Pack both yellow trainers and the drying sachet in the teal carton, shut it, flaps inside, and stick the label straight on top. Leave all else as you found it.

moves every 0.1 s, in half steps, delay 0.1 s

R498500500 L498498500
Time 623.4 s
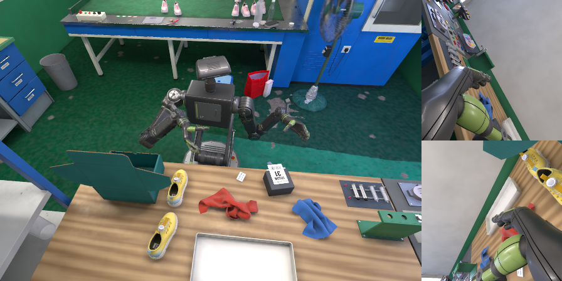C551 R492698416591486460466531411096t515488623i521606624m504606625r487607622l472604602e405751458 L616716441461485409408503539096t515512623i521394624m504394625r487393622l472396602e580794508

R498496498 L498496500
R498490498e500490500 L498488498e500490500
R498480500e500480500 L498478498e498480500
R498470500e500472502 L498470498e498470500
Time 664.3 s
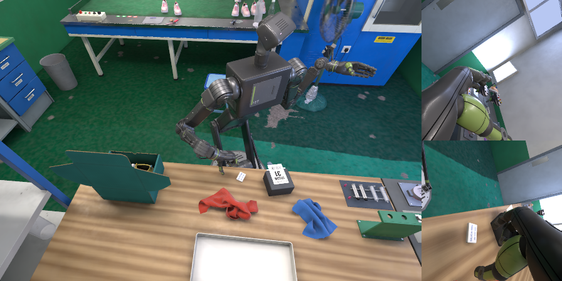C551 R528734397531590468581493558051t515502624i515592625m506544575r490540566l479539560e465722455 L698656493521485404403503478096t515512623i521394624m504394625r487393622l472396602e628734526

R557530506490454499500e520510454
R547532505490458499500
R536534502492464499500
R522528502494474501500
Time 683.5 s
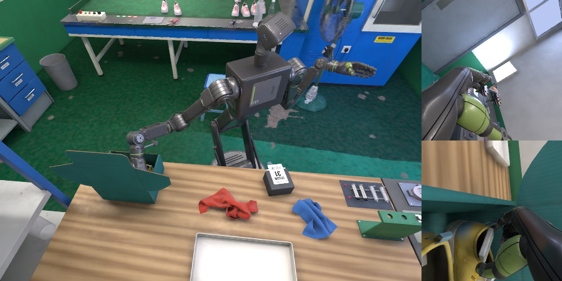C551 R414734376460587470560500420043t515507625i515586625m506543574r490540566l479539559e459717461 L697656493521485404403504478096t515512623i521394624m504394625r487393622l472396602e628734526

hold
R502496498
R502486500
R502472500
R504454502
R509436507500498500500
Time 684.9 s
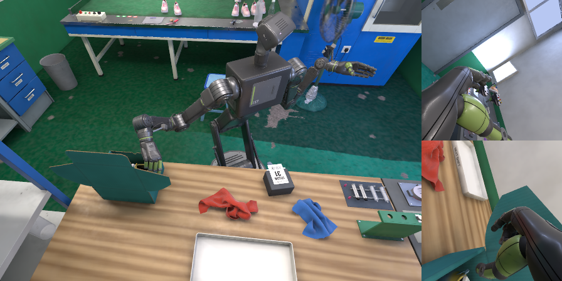C551 R440708378484590459563478426043t515507625i515586625m506543574r490540566l479539559e459717460 L697656493521485404403504478096t515512623i521394624m504394625r487393622l472396602e628734526

R602478492499490472500
R602478492503492474500
R602478492505492473500
R603478490505490473500
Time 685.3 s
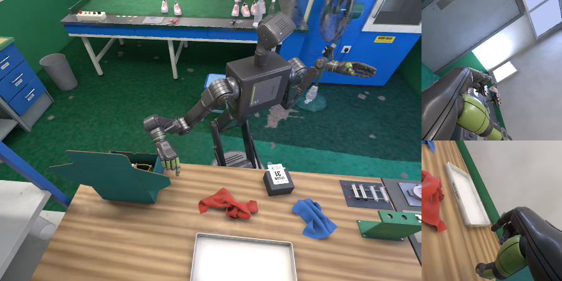C551 R462704376505591460562465430043t515507625i515586625m506543574r490540566l479539559e463720457 L697656493521485404403504478096t515512623i521394624m504394625r487393622l472396602e628734526

R605478488506490475500e517514472
R609478487508490475500
R609480485508490475500
R609478483508490475500
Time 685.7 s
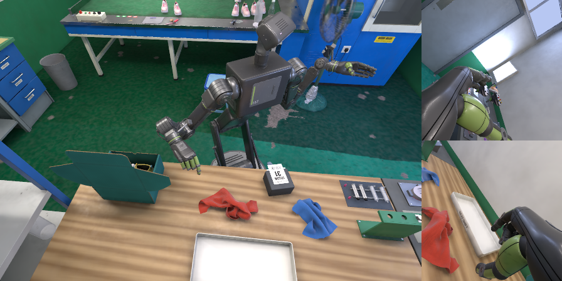C551 R486699374525591466560458432043t515507625i515586625m506543574r490540566l479539559e466723452 L697656493521485404403503478096t515512623i521394624m504394625r487393622l472396602e628734526

R609478483510490475500
R609478483510490475500
R603480484510490477500
R591482485508490479500
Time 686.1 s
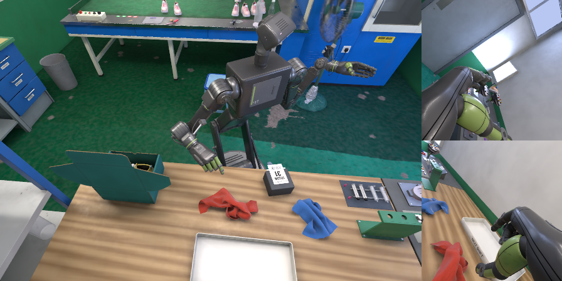C551 R511695372544586475557452433043t515507625i515586625m506543574r490540566l479539559e468724444 L697656493521485404403504478096t515512623i521394624m504394625r487393622l472396602e628734526

R571486487506494483500e523508466
R549490491505496489500
R528494495501498494500
hold
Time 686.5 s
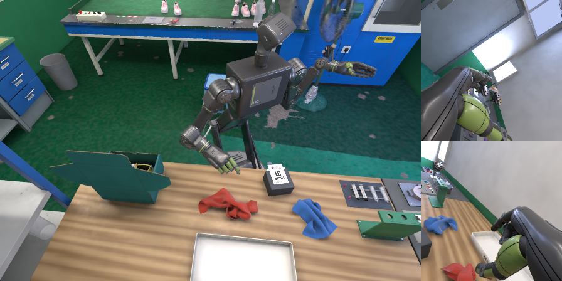C551 R525692370553583481555450434043t515507625i515586625m506543574r490540566l479539559e472724436 L698656492521485404403503478096t515512623i521394624m504394625r487393622l472396602e629734526

R502500500500500498500
hold
hold
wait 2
R498500498
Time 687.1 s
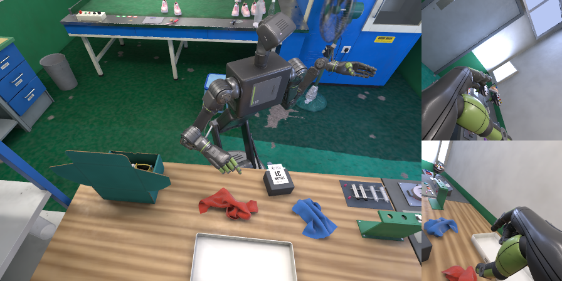C551 R525692370554582481554449434043t515507625i515586625m506543574r490540566l479539559e473725436 L698656492521485404403504478096t515512623i521394624m504394625r487393622l472396602e629734526

hold
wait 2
Ri500501500m500500501
Rt500496501i501506501m499501512r499500503l501499501
Rt500489500i503513500m498512532r499501525l502497513
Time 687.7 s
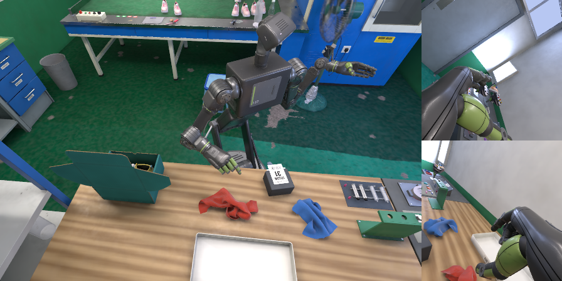C551 R525692370554582481554449434043t515507625i515586625m506543575r490540566l479539559e473725436 L698656492521485404403503478096t515512623i521394624m504394625r487393622l472396602e629734526

Rt500484499i505516499m498541547r497526551l499509538
Rt500485498i505510499m499554538r495556551l493540547
Ri503507499m500545517r498563528l491566527
Rm500524501l492553506
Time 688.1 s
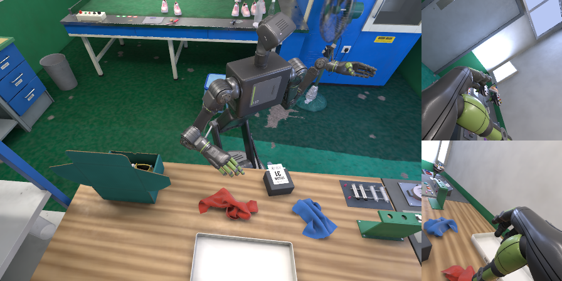C551 R525692370554582481554449434091t515489623i520603625m504588626r486577623l475561607e473725436 L698656492521485404403503478096t515512623i521394624m504394625r487393622l472396602e629734526

Rm500513499r502518498l499526495
Rl501507497
Rl502504497 B500499500
B497496498
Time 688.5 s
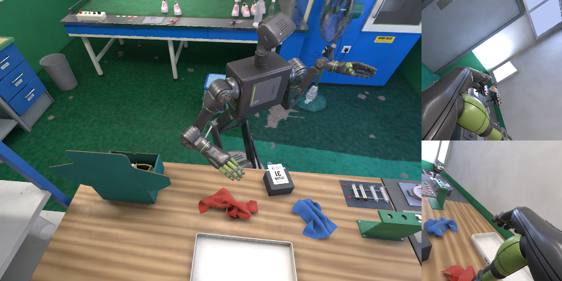C551 R525692370554582481554449434096t515488623i521606624m504606625r488606622l472601604e473725436 L698656492521485404403503478096t515512623i521394624m504394625r487393622l472396602e629734526

B493490494
B489484490
B484478487
B480472483
